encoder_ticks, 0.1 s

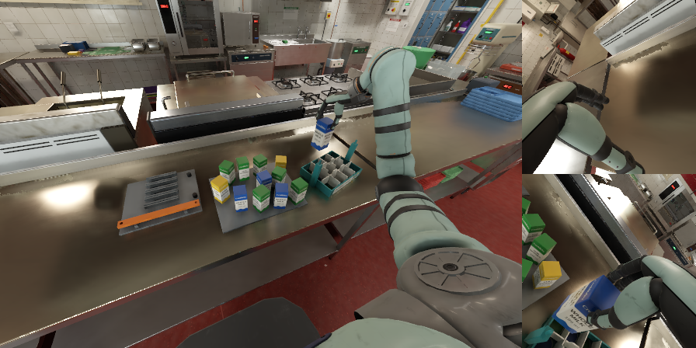R joints 44 51 19 95 106 -139 48, 502 -431 292, 1 0 -100, 98 20 1, 39, tips 13 18 106, 20 69 107, 2 69 108. L joints 130 113 -113 111 -133 95 -148, 420 503 336, 0 0 -100, -77 -64 0, 81, tips 13 10 103, 18 -89 104, 3 -90 105. Torso joints 297. Base. Head -22 41. Camera 108 -32 568, 65 -28 -71, -37 -93 3
2545,2624,2266,3130,3254,470,2596,39,13,18,106,20,69,107,2,69,108,3527,3330,767,3305,540,3127,368,81,13,10,103,18,-89,104,3,-90,105,297,0,0,2048,1798,2515

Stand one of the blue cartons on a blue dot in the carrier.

2513,2606,2342,3082,3235,465,2474,24,14,31,104,21,64,107,2,63,107,3527,3329,767,3305,540,3127,368,81,13,10,103,18,-89,104,3,-90,105,297,0,0,2048,1800,2515
